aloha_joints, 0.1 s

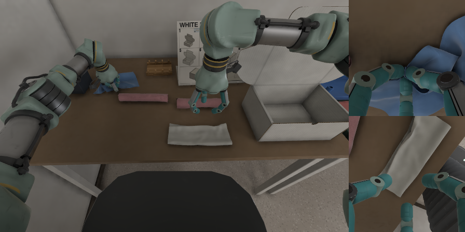R joints 103 29 -92 109 137 -110 -65, 449 -100 169, 0 0 -100, -100 0 0, 46, tips 0 -31 147, 27 15 146, -27 15 146. L joints 77 23 -67 37 -140 88 78, 728 311 18, 27 0 -96, -4 100 -1, 5, tips 0 7 145, 10 -6 147, -10 -7 147. Torso joints 304. Base. Head 0 50. Camera 104 1 534, 64 0 -77, 0 -100 0
[1.336, 0.407, -1.173, 0.643, -2.452, 1.544, 1.359, 0.03, 0.000, 0.007, 0.145, 0.010, -0.006, 0.147, -0.010, -0.007, 0.147, 1.794, 0.511, -1.607, 1.911, 2.392, -1.918, -1.126, 0.32, 0.000, -0.031, 0.147, 0.027, 0.015, 0.146, -0.027, 0.015, 0.146, 0.304, 0.000, 0.000, 0.000, 0.001, 0.873]

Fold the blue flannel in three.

[1.339, 0.407, -1.173, 0.642, -2.451, 1.546, 1.357, 0.00, 0.000, 0.001, 0.142, 0.010, -0.006, 0.146, -0.010, -0.005, 0.147, 1.794, 0.511, -1.607, 1.911, 2.392, -1.918, -1.126, 0.32, 0.000, -0.031, 0.147, 0.027, 0.016, 0.146, -0.027, 0.015, 0.146, 0.303, 0.000, 0.000, 0.000, 0.001, 0.873]
